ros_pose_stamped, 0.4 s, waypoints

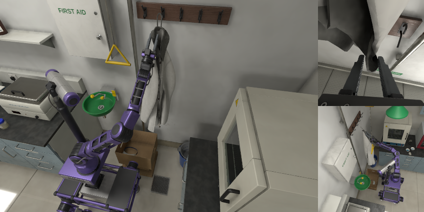R 367 569 1605, 9 78 62, -99 12 0, 31. Camera 597 -403 2047, -14 68 -72, 98 20 0
pose: {position: {x: 0.3670, y: 0.5689, z: 1.6045}, orientation: {x: -0.289, y: 0.326, z: 0.597, w: 0.674}}
gripper: {position: 0.0309}

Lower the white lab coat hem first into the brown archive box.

pose: {position: {x: 0.3540, y: 0.5532, z: 1.4814}, orientation: {x: -0.287, y: 0.327, z: 0.591, w: 0.679}}
gripper: {position: 0.0223}
